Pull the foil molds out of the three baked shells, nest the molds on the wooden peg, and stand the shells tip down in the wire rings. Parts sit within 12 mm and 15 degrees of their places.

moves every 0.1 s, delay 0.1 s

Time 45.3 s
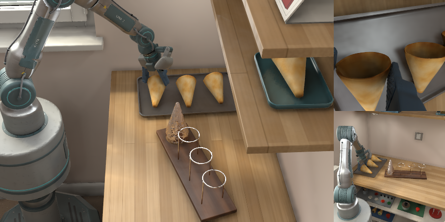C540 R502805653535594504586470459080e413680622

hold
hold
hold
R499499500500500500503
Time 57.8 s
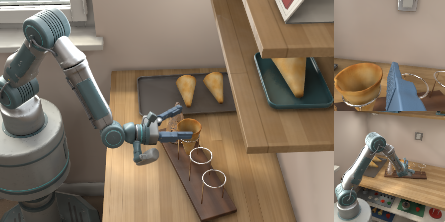C540 R522772544597518517512525404090e414685568

R500472537495489514500
R503482558491484517500
R503493567488482518500
R501503571486480517500
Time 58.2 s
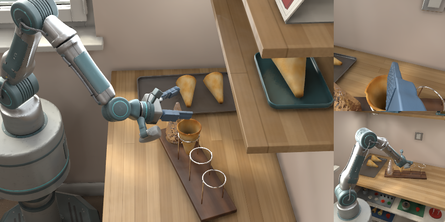C540 R522763561588537531525519405090e404677578

R499508572484479515500
R497513571483478514500
R495515571482478513500
R494517570481478511500
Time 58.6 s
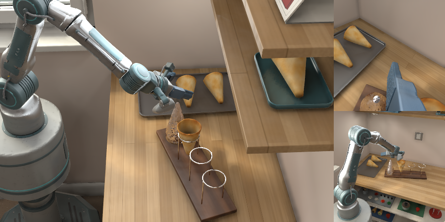C540 R523767590566563541549505413090e403675588

R494518569480477509500
R496519567479477508500
R498520566478477506500
R502522564477478504500
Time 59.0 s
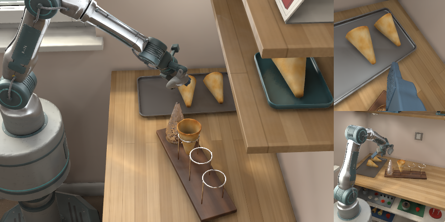C540 R522775618544582537575490434090e408676598

R506522562476480503500
R510523558477483501500
R512523552480486499500
R510519538485490498500
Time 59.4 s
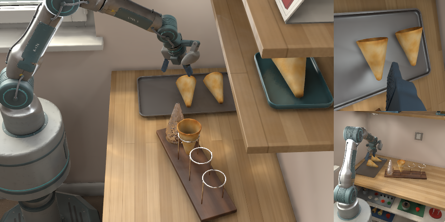C540 R526785643533593518590476463090e418682612

R507512525490494499500
R503505512495497499500
hold
hold
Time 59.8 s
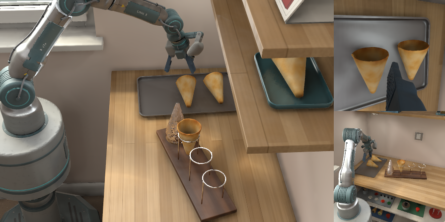C540 R528790653533594509592470474090e424687621

hold
hold
hold
R499499498
hold
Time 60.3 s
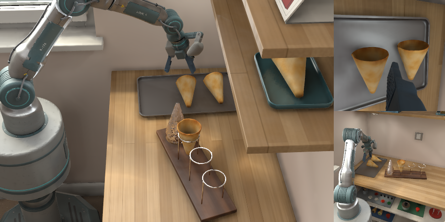C540 R528790653533594509592470474090e424687621

R499499498
hold
hold
hold
R502509501
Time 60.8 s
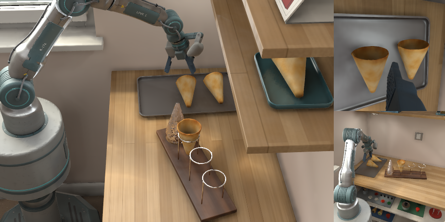C540 R528790652533594509592470474090e424687621

R506519502500501500500
R508527503
R509527503
R507524502
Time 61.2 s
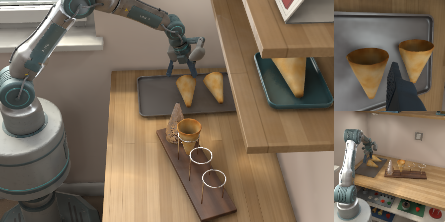C540 R531797653533594509592471473090e429690622

R504520502
R500510501
R496503501
hold
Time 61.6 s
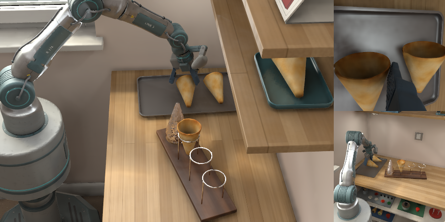C540 R533806654533594509592470473090e433695624

hold
hold
R499498500500500500492
R499498500
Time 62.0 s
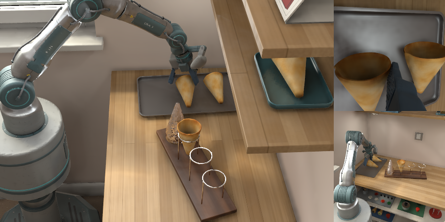C540 R532806654533594509592470473090e433694624

hold
hold
hold
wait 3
R499499500501500500497
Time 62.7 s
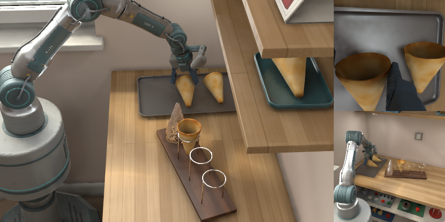C540 R532806654533594509592470473082e433694624

hold
hold
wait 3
R499499499500500500503
hold
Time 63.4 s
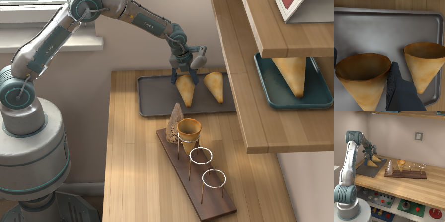C540 R532806654533594510592471473080e433694623

hold
R500500500
R500501500
hold
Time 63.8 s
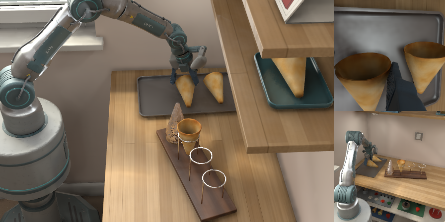C540 R532806654533594510592471473083e433695623

R499499500
hold
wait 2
R499499500500500499497
hold
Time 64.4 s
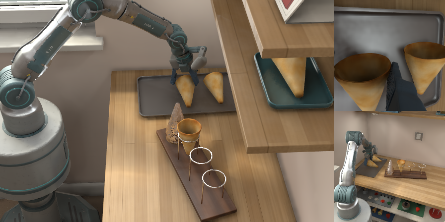C540 R533806654533594510592471473083e433695624

hold
hold
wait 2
R499498499500500500505
hold
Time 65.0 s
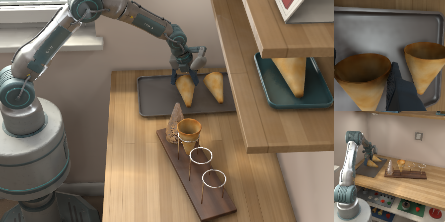C540 R532807654534594510591470473081e433695624

hold
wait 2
R500499500
hold
R499500500
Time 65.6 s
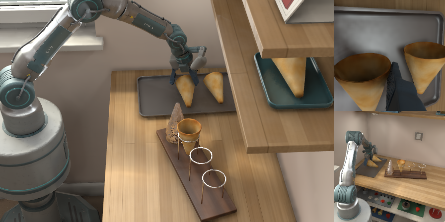C540 R533806654534594510591470473086e433695624

hold
hold
hold
R499498500500500500497
hold
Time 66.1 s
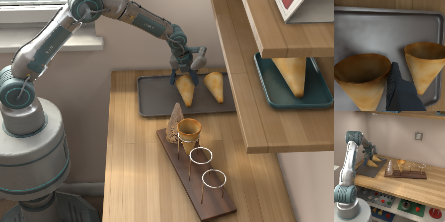C540 R533807654534594510591470473086e433695624

hold
hold
R499499499
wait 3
R499498500500500500497
hold
hold
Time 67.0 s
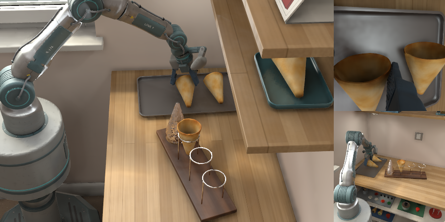C540 R533807654533594510591470473083e433695624

hold
hold
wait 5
R499499499500500500505
hold
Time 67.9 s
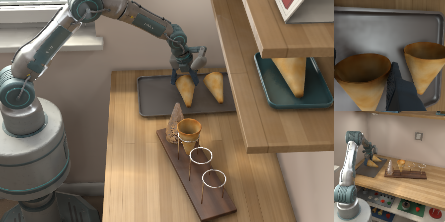C540 R533807654533594510591470473081e433695624

hold
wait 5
R499499500500500500497
hold
hold
